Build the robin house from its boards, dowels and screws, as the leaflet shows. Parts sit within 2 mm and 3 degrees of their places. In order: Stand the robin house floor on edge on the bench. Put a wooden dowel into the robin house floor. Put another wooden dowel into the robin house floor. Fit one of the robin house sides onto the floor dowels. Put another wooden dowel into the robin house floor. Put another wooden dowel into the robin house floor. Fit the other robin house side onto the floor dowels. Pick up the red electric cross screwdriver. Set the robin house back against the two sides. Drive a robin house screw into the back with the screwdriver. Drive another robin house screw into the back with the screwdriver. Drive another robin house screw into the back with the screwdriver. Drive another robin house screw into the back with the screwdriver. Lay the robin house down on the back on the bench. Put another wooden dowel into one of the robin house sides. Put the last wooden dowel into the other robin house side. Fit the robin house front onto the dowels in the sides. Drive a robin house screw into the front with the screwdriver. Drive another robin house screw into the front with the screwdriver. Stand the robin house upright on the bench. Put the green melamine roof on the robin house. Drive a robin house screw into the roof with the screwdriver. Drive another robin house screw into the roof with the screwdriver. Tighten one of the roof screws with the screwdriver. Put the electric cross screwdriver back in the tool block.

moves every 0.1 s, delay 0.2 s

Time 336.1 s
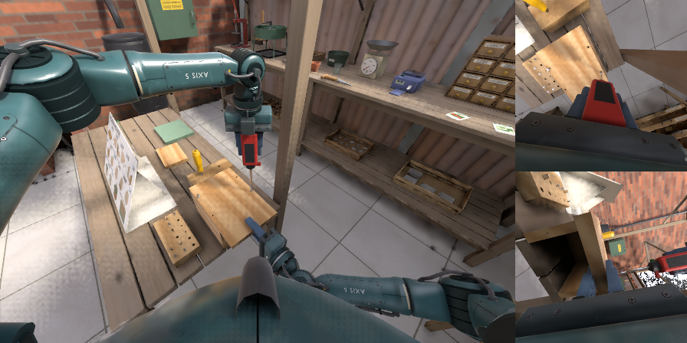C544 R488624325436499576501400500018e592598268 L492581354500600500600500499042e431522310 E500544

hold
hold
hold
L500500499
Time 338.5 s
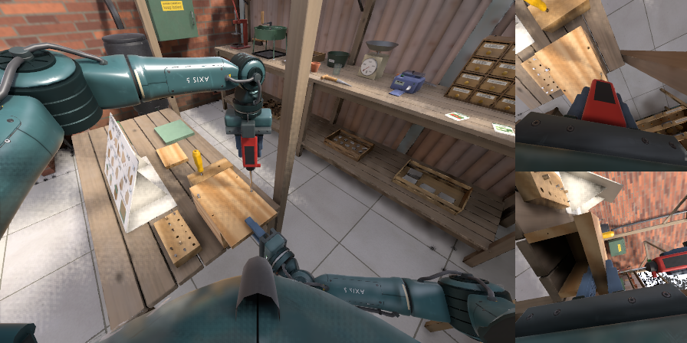C544 R488624325436499577501400500018e592598268 L492583355500600501600500500042e431523311 E500544

hold
L500517499
hold
L500517500
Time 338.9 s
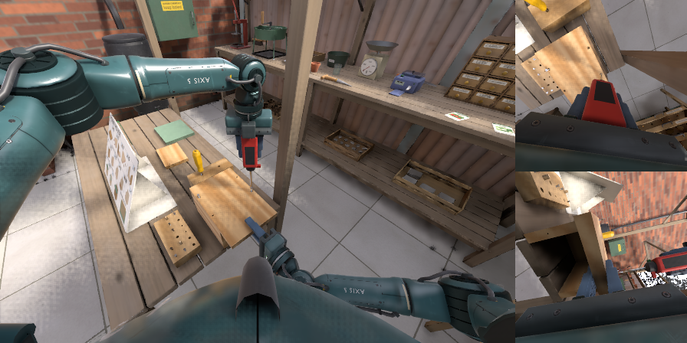C544 R488624325436499577501400500018e592598268 L492583355499600501600501500042e431523311 E500544

hold
L501517499
L500517499
L500517499
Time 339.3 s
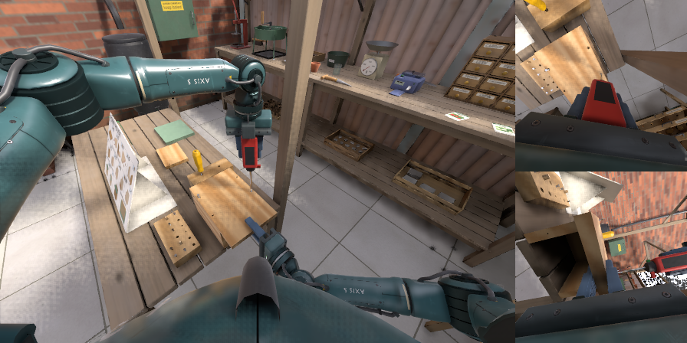C544 R488624325436499577501400500018e592598268 L492584355500600501600500501042e431524311 E500544

hold
L500517499
hold
L500517499
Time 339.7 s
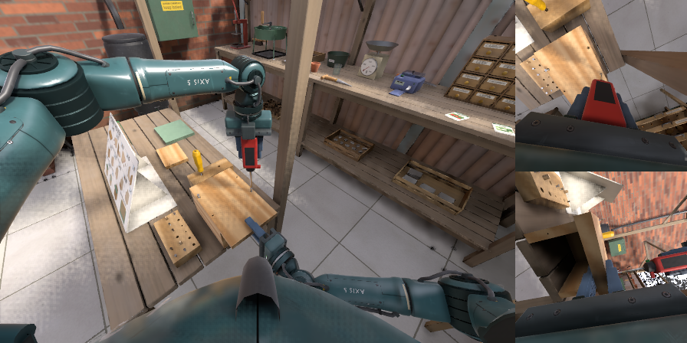C544 R488624325436500577501400500018e592598268 L492584355500600501600500501042e431524311 E500544

L500517499498501500500
L501517499
L501517499
L500517499
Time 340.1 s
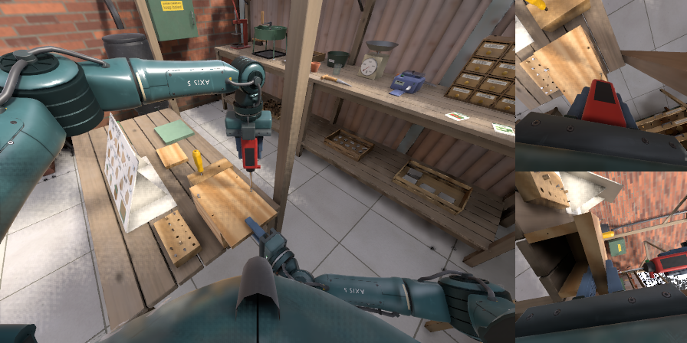C544 R488624325436500577501400500018e592598268 L492585355500600501600500501042e431524311 E500544

L500517499
L500517499
L500518499
hold
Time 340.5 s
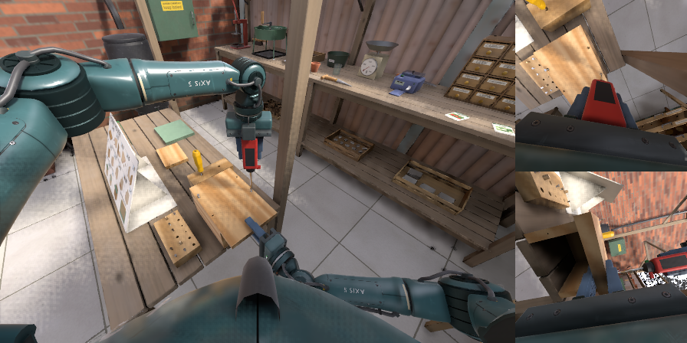C544 R488624325436500577501400500018e592598268 L492585355499600501600501501042e431524311 E500544

hold
hold
L500517499
L500517499
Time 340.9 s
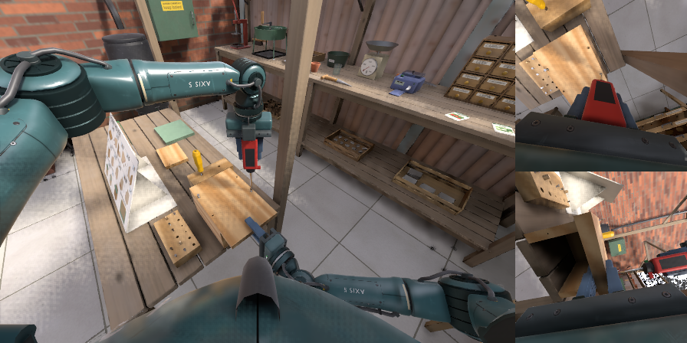C544 R488624325436500577501400500018e592598268 L492585355499600501600501501042e431524311 E500544

L500518499
hold
hold
hold
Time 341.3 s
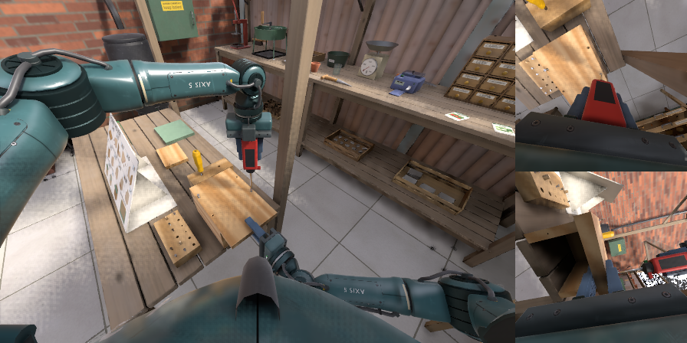C544 R488624325436500577501400500018e592598268 L492586355499600501600500501042e431524311 E500544

L500517499
L500518499
hold
hold
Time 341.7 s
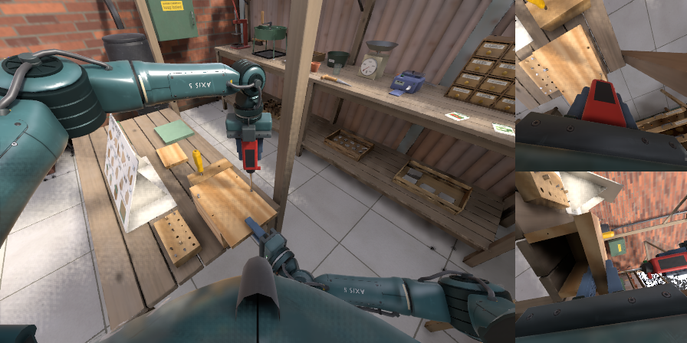C544 R488624325436500577501400500018e592598268 L492586355500600501600500502042e431525311 E500544

hold
L500518499
hold
hold
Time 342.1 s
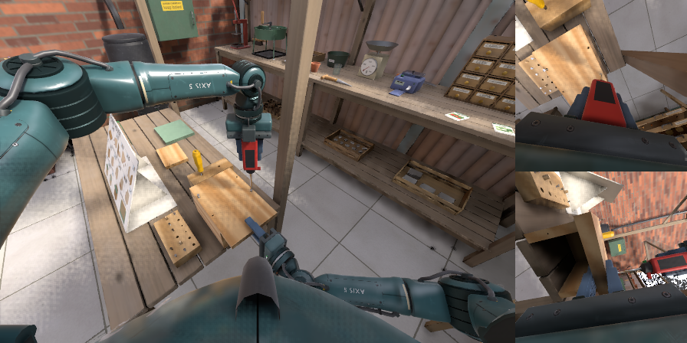C544 R488624325436500577501400500018e592598268 L492586355500600501600500502042e431525311 E500544

hold
L500518499
hold
hold
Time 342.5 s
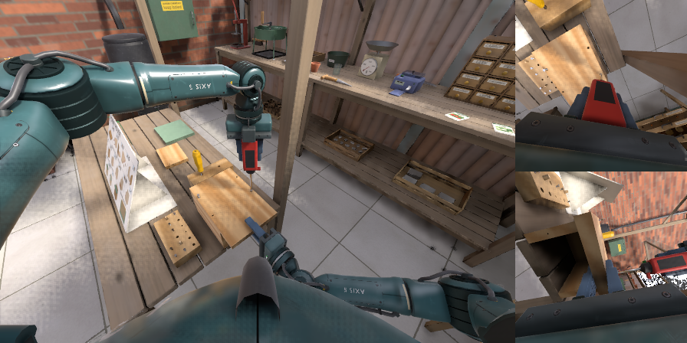C544 R488624325436500577501400500018e592598268 L492587355500600501600500502042e431525311 E500544

hold
L500518498
hold
hold
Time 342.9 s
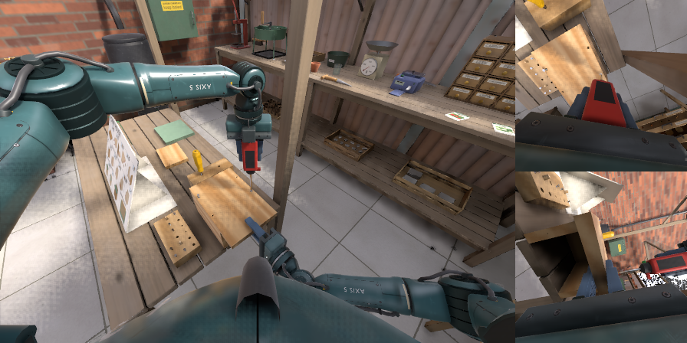C544 R488624325436500577501400500018e592598268 L492587355500600501600500502042e431525311 E500544

hold
L500517499
L500518499
hold
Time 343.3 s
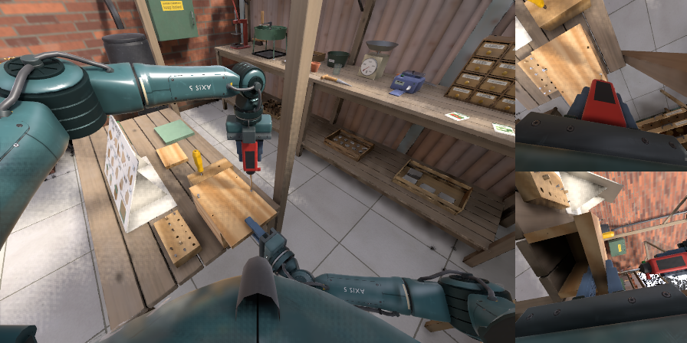C544 R488624325436500577501400500018e592598268 L492587355500600501600500502042e431525311 E500544

hold
hold
hold
hold
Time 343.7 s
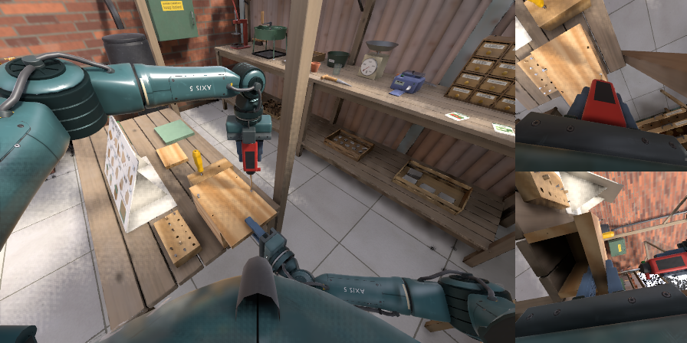C544 R488624325436500577501400500018e592598268 L492587355499600501600500502042e431525311 E500544

L500518499
hold
hold
hold
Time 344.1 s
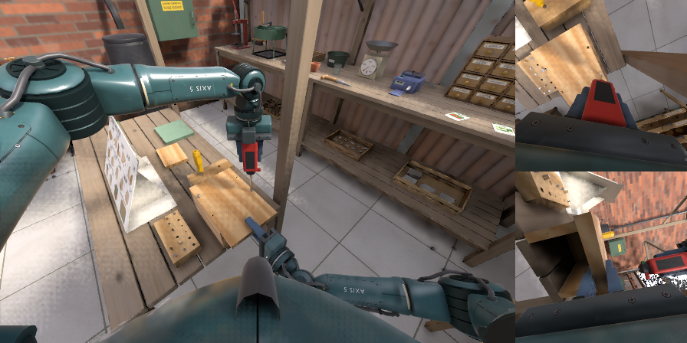C544 R488624325436500577501400500018e592598268 L492588355500600501600500502042e431525311 E500544

hold
hold
L500517498
L500518498
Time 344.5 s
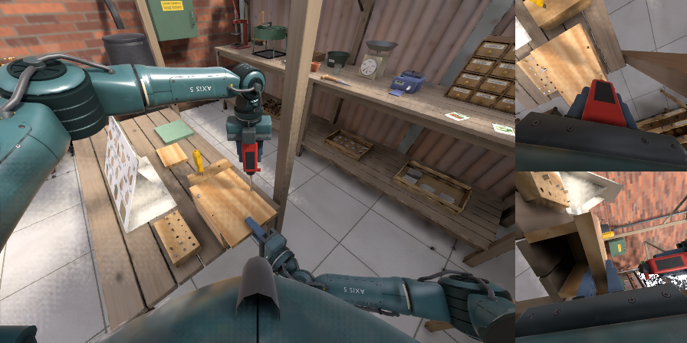C544 R488624325436499577501400500018e592598268 L492588355500600501600500502042e431526311 E500544

hold
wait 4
L500510499499502500500
L500503499500500500500
L500497499
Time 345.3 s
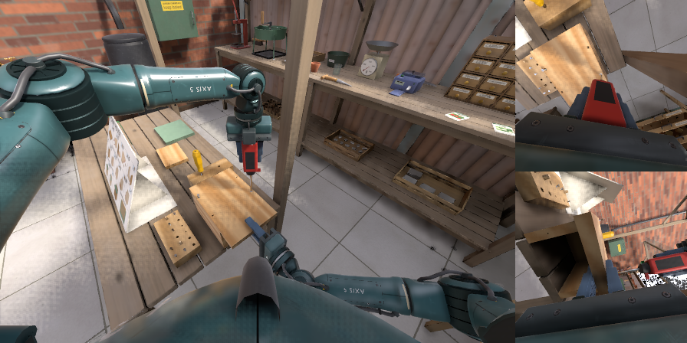C544 R488624325436499577501400500018e592598268 L492588355499600501600500503042e431526311 E500544

L500491499
L500483500
L497477499
L483474495
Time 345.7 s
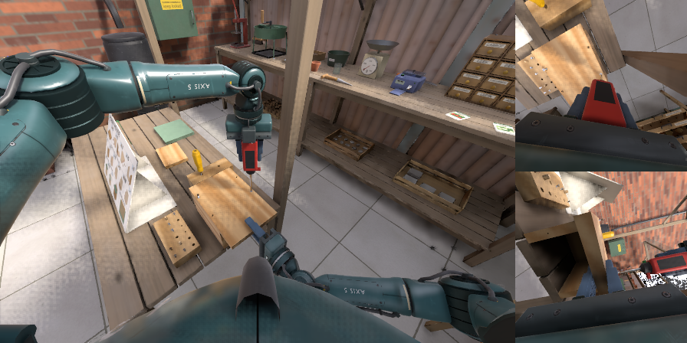C544 R488624324436499576501400500018e592598267 L492586354499600501600501502042e431525310 E500544

L466475490
L456484487
L454494486499501500500
L452504486
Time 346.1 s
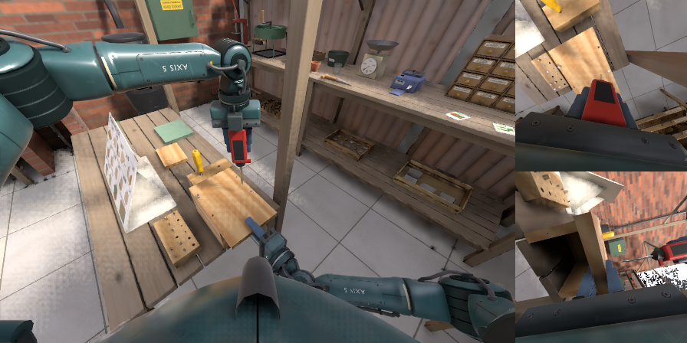C544 R488624325435499576501400500018e592598268 L483576352500600501600500503042e423520308 E500544

L451510485e456502480
L452513485
L452514485499500500500
L452516485
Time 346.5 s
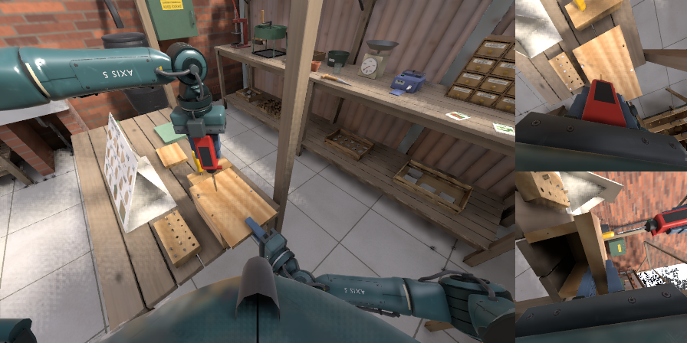C544 R488624325435499576501400500018e593598268 L462578346500600501600500502042e404520301 E500544

L452519485499501500500
L455522486
L458526487500501500500
L463530488e477511476
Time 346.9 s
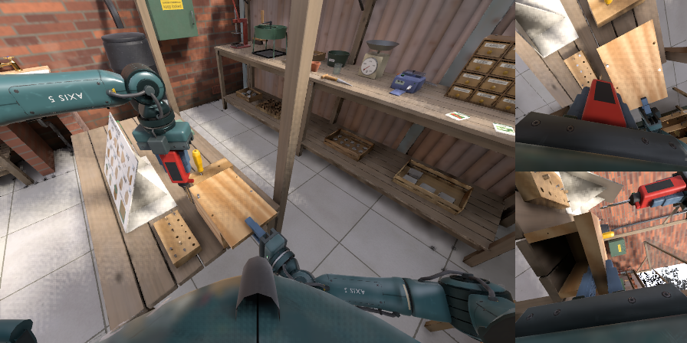C544 R488624325436499576501400500018e593598268 L442586340500600500600500501042e388524290 E500544

L468532490
L476529493
L485524495
L493517497
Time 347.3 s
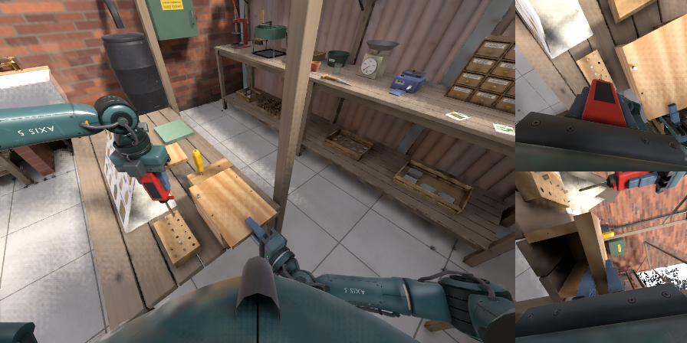C544 R488624325436499576501400500018e593598268 L427599335500600500600500500042e378530280 E500544

L497510499
L500504500
hold
hold
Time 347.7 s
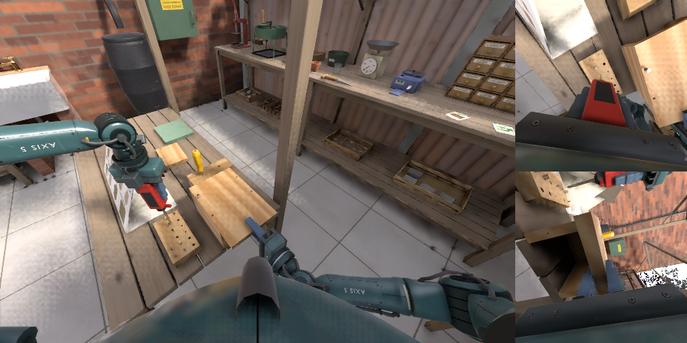C544 R488624325436499576501400500018e593598268 L424605334500600500600500500042e376533278 E500544

hold
hold
L500500498
L500502496
L500505494
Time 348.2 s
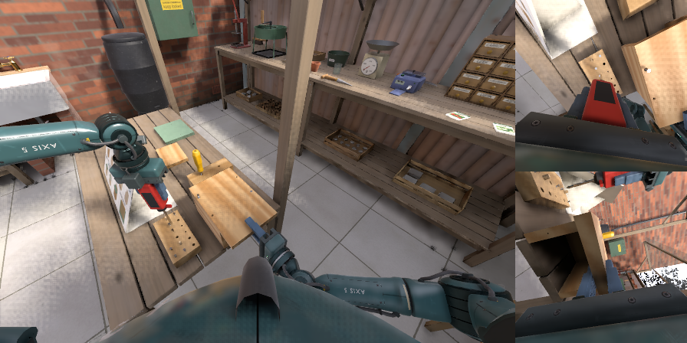C544 R488624325436499576501400500018e592598268 L424606334500600500600500500042e376533278 E500544

L500506493
L500505495
L500503497
L500501499500500499500
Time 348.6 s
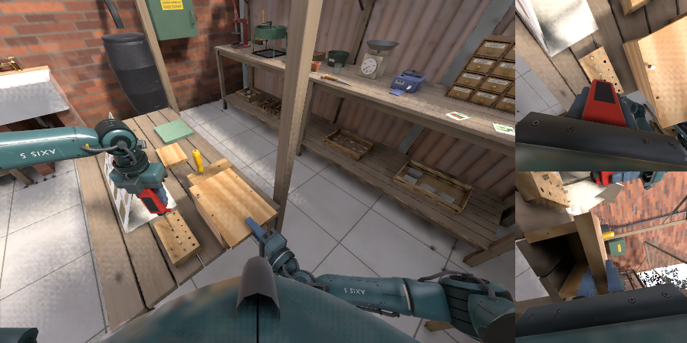C544 R488624325436499576501400500018e592598268 L424608332500600500600500500042e375534277 E500544

hold
hold
hold
L500500500
